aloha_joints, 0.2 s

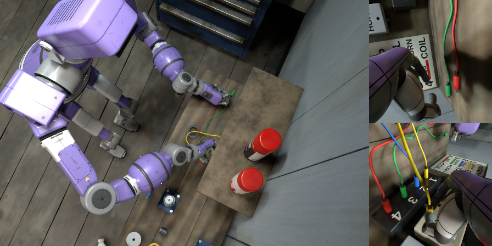R joints 93 35 -95 95 21 -30 -23, 613 -33 131, 85 -9 -51, -5 97 -26, 1, tips 18 34 107, 18 56 109, 7 46 62, -11 44 55. L joints 28 28 -30 104 -35 -56 2, 519 271 53, 41 75 -52, -87 49 0, 13, tips 17 -27 107, 17 -67 108, 6 -43 74, -10 -40 66. Torso joints 429. Base. Camera 538 -286 1320, -9 26 -96, 90 43 3
[0.495, 0.494, -0.525, 1.807, -0.602, -0.985, 0.029, 0.13, 0.017, -0.027, 0.107, 0.017, -0.067, 0.108, 0.006, -0.043, 0.074, -0.010, -0.040, 0.066, 1.621, 0.604, -1.664, 1.652, 0.367, -0.517, -0.410, 0.01, 0.018, 0.034, 0.107, 0.018, 0.056, 0.109, 0.007, 0.046, 0.062, -0.011, 0.044, 0.055, 0.429, 0.000, 0.000, 0.000]

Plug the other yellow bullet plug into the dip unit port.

[0.495, 0.494, -0.525, 1.807, -0.602, -0.985, 0.028, 0.13, 0.017, -0.027, 0.107, 0.017, -0.067, 0.108, 0.006, -0.043, 0.074, -0.010, -0.041, 0.065, 1.625, 0.603, -1.667, 1.649, 0.373, -0.515, -0.412, 0.00, 0.018, 0.038, 0.106, 0.019, 0.053, 0.107, 0.007, 0.046, 0.061, -0.011, 0.044, 0.055, 0.428, 0.000, 0.000, 0.000]
